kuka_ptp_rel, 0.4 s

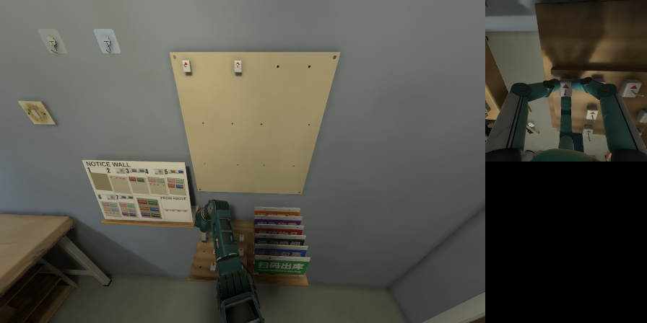R joints -102 43 60 30 -71 137, -99 554 24, -7 1 -100, 80 -60 -7, 22, tips 0 -19 151, 16 9 151, -17 10 151. Torso joints 594. Base. Head 86 33. Camera 36 89 734, 6 84 -54, 100 -7 0

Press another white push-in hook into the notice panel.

PTP_REL {A1 1.03, A2 -2.54, A3 17.28, A4 -1.23, A5 -9.42, A6 2.91}
GRIP(6.6)
SET_thumb({thumb_x 0.0, thumb_y 1.4, thumb_z -1.3})
SET_index({index_x -1.2, index_y -1.1, index_z -2.2})
SET_middle({middle_x 0.7, middle_y -0.4, middle_z -1.4})
